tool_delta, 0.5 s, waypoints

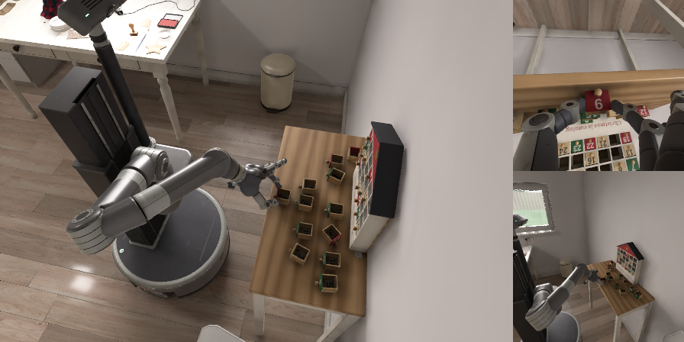R 65 1015 627, 70 71 3, 13 -17 98, 41, tips 0 -34 176, 30 121 160, 0 31 178, -30 121 160. Base. Camera 1050, 0 81 58, 100 1 0

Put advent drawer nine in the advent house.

R490503489500500499485t500503499i500489508m500494499r500493506 B500500500
